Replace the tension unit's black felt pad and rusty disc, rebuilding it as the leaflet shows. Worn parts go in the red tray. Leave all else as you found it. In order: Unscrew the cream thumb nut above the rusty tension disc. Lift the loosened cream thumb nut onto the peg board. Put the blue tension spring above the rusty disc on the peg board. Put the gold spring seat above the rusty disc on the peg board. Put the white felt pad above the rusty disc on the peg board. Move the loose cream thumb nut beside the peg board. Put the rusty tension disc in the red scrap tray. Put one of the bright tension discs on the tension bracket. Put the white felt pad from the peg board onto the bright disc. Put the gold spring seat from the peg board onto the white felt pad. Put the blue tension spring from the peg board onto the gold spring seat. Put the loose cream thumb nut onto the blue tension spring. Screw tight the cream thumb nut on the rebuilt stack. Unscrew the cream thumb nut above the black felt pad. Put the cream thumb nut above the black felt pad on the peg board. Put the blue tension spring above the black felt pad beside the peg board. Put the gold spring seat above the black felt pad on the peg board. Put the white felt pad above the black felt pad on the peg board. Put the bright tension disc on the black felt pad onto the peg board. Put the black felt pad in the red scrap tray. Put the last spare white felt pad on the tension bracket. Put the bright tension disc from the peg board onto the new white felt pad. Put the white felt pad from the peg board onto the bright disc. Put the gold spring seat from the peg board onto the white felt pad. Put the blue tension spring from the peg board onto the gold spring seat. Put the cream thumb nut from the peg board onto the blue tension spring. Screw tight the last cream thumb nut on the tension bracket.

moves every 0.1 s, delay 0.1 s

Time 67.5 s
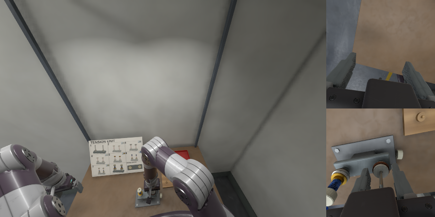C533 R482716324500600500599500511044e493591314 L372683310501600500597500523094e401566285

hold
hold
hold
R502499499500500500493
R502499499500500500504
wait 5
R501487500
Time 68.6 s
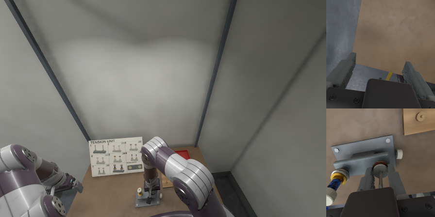C533 R482716323500600500599500511029e493590314 L372683310501600500597500523094e401566285

R501473500
R501464499
R503462501
R514474513500500500500
R527490526
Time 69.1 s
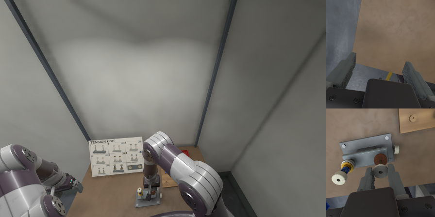C533 R482702324500600500599500511029e497578310 L372683310501600500597499523094e401566285

R534505535
R536514537
R537518536
R536520535
R536521535
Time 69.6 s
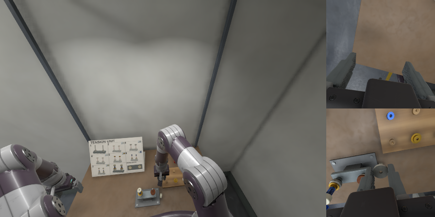C533 R498705341499600499599501511029e510581322 L372683310501600500597500523094e401566285

R536521535
R536521536
R535521534
R529517528
R521512519
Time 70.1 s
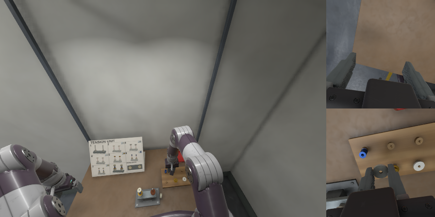C533 R516716360500600499599501511029e523594335 L372683310501600500597500523094e401566285

R512505510
hold
R501500499
hold
hold
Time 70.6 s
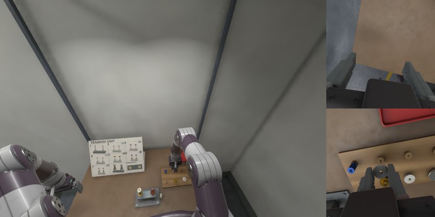C533 R521719365500600500599500511029e527598337 L372683310501600500597500523094e401566285

hold
hold
R501499500
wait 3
R501508499
R501516499
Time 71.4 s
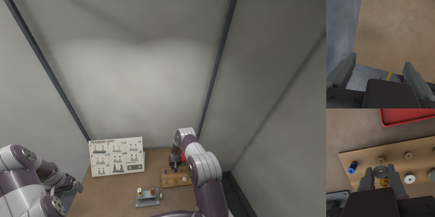C533 R521719366500600500599500511029e527599337 L372683310501600500597500523094e401566285

R501520499
R501519499
R501514499
R501508499
R501507499
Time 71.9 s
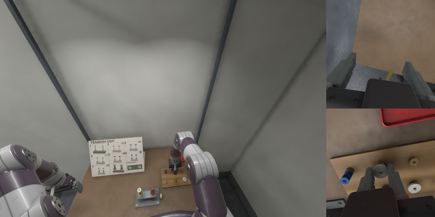C533 R522729365500600500599500511029e527607339 L372683310500600500597500523094e401566285

R501507500500500500515
R501504500500500500511
hold
hold
hold
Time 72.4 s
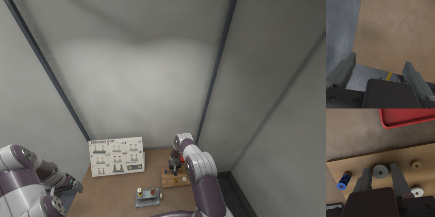C533 R522732366500600500599500511040e527610339 L372683310501600500597500523094e401566285

hold
R501491499
R500483498500502501500
R497481492497510503500
R494484484494520505500
R490489475492529507500
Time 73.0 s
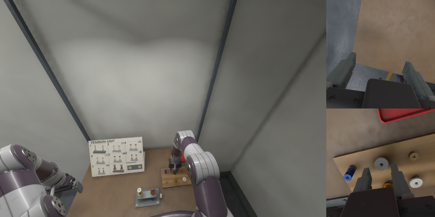C533 R521725364497600498600503501040e528605339 L372683310501600500597500523094e401566285

R486493467491536509500
R483498463491539509500
R483501463491540509497
R483502463491540509497
R483503463491540510500
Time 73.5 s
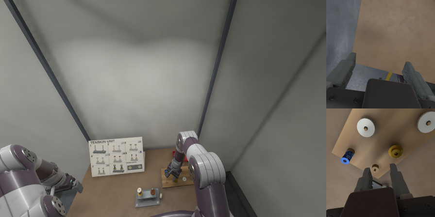C533 R513724346478597491577512438037e529601334 L372683310501600500597500523094e401566285

R483505464491539511500
R483506465491538512500
R483505467490537514500
R484505470490535516500
R488503477492529515500e510518495
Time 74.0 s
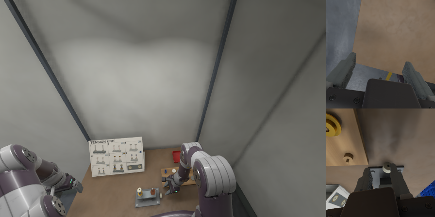C533 R503726329453588498517507402037e532606322 L372683310501600500597500523094e401567285

R492501485494522514500e510516503
R496501493497512509500
hold
R501499498500501501500
R501499498
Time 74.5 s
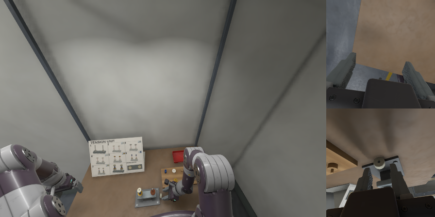C533 R500728324440580506490500401037e536613321 L372683310500600500597500523094e401567285

R500500499
R497505501500499500500
R495510503
R493512503
R492512502
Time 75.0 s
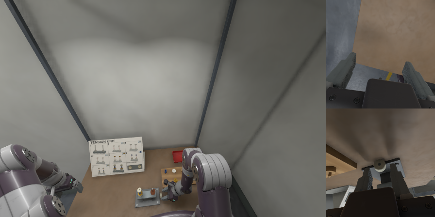C533 R498731325440580506490500400037e535615321 L372683310500600500597500523094e401567285

R492511501
R494509500
R497505500
hold
hold
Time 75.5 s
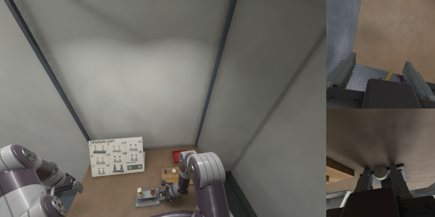C533 R495736325440580506490500400037e531621321 L372683310501600500597500523094e401567285

R501499499500500500482
hold
hold
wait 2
R500500500501500500494
hold
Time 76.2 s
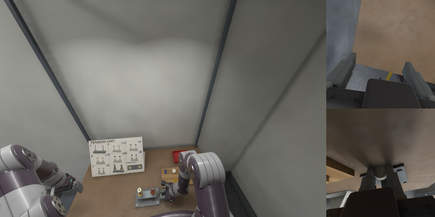C533 R495735325440580506490500400025e531620321 L372683310501600500597500523094e401567285

hold
hold
R502498499
R503496499
R504494499
R506494499499499499500
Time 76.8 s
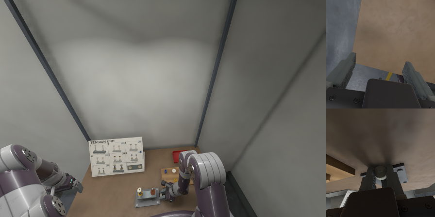C533 R495735325440580506490500400024e531620321 L372683310501600500597500523094e401567285

R509491500497498493500
R513488503494496487500
R513484508493495484500
R512483512493495483500
R509484517494494483500
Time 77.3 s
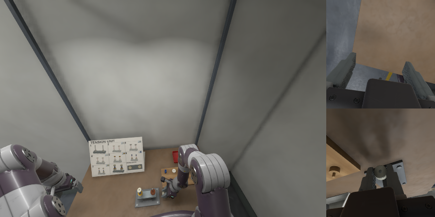C533 R500729327453588498494495400024e529610324 L372683310500600500597500523094e401567285

R505486520495494484500
R501488522496494484500
R497490523497494485500
R493493522498494486500
R490495521499494487500
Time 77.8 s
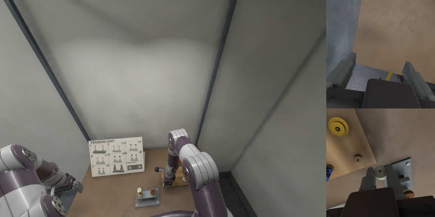C533 R501722337481597487502487401024e517598336 L372683310500600500597500523094e401567285

R487497519501494488500
R486498519502494488500
R484499519504494487500
R483501517505494487500
R482504515505494488500
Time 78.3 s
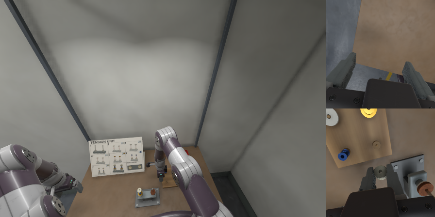C533 R494721347506599486510486401024e502598336 L372683310500600500597500523094e401566285

R481506513506495489500
R481509510507495489500
R482513507508494489500
R485517505508495490500
R488519503508495491500
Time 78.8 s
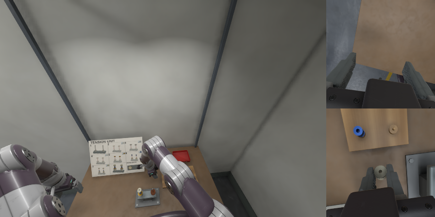C533 R484726354528596499518494402024e489609329 L372683310500600500597500523094e401566285

R493519501506497494500
R497518500
R499513499
R500508499
hold
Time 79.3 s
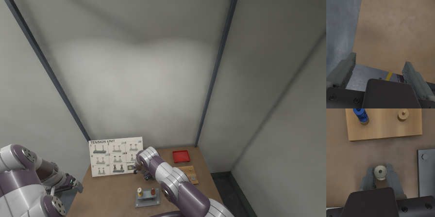C533 R480735355537593508521500402024e484622325 L372683310501600500597500523094e401566285

R501502499
hold
hold
R501501499
R501500499500499501520
hold
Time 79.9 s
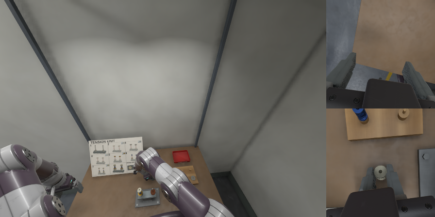C533 R480735355537593508521500402024e484623325 L372683311501600500597500523094e401567285

hold
hold
hold
hold
hold
R501487499
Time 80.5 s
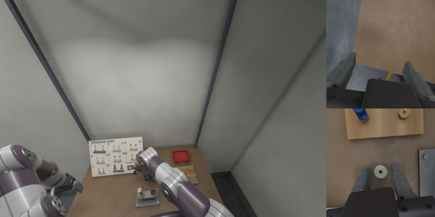C533 R480735355536593508522500402044e484623325 L372683310501600500597500523094e401566285

R501474499
R501465499
R501461499499499500500
R502462494496492501500
R502466488492483503500
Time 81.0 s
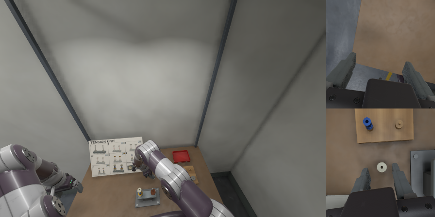C533 R480720354535593509524500403044e484609325 L372683310501600500597499523094e401566285

R502469482489474505500
R503471477487467507503
R504473472487464507500
R504476469488463507500
R504480467490463508500
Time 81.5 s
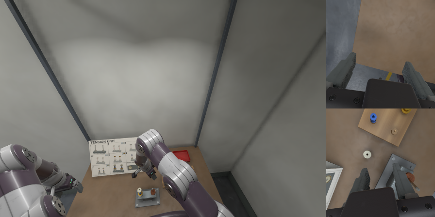C533 R481705343522597506572488431047e488587321 L372683310501600500597499523094e401566285

R504484465491463508500
R504491465492462508500
R504497467494463509500
R504502476496470508500
R503504484497478505500
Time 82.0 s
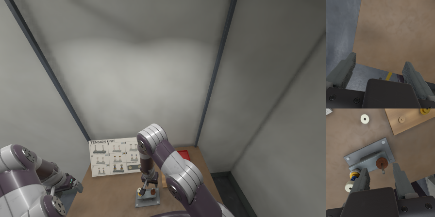C533 R482700327504600502600496493047e491575316 L372683310501600500597499523094e401567285

R503504490498485503500
hold
hold
hold
R502500498
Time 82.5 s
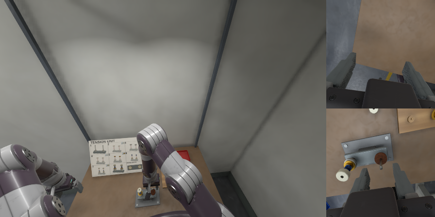C533 R482701324500600501599499511047e491575316 L372683310501600500597500523094e401567285

hold
hold
hold
R502510499500500500500
R502521499
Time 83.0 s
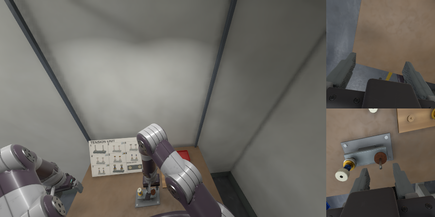C533 R482702324500600501599499511047e491575316 L372683310501600500597500523094e401567285

R502529499
R502531499
R503526499
R502517499
R501508499
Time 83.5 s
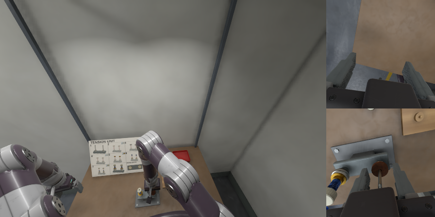C533 R483716323501600500599499511047e487589320 L372683310501600500597500523094e401566285

R501502499e514505484
Re515502484
R502499499501500500480e515502484
Re515503484
Re515503484
R503500498e515503484
